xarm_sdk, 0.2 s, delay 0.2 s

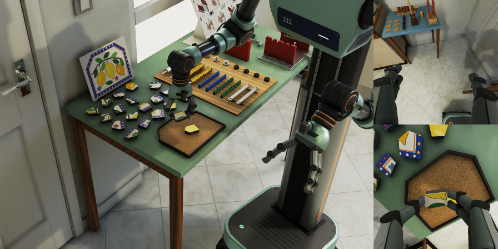R 348 -325 78, 0 -1 -100, -94 35 0, 40, tips 0 -29 146, 12 28 147, -12 29 147. L 474 256 295, 71 0 -70, -6 -100 -7, 126, tips 0 75 145, 12 -74 147, -12 -74 147. Base. Camera 1234 712 1130, -52 -58 -63, -76 65 2
right.set_servo_cartesian([347.9, -325.1, 77.9, 180.0, -0.4, -110.2])
right.set_gripper_position(268)
right.move_thumb(0.0, -28.6, 145.6)
right.move_index(11.5, 27.8, 146.7)
right.move_middle(-11.5, 28.8, 146.9)
left.set_servo_cartesian([473.8, 256.0, 295.3, -174.5, -45.0, -7.6])
left.set_gripper_position(850)
left.move_thumb(0.0, 75.1, 145.4)
left.move_index(11.5, -74.1, 146.5)
left.move_middle(-11.5, -74.1, 146.5)
base.move(0.0, 0.0, 0.0)

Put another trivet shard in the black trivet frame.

right.set_servo_cartesian([343.8, -331.7, 77.0, 180.1, 0.1, -110.2])
right.set_gripper_position(167)
right.move_thumb(0.0, -16.6, 142.6)
right.move_index(11.5, 19.0, 144.7)
right.move_middle(-11.5, 18.7, 144.9)
left.set_servo_cartesian([468.8, 248.1, 299.2, -173.9, -45.2, -8.0])
base.move(2.4, 4.7, 0.9)
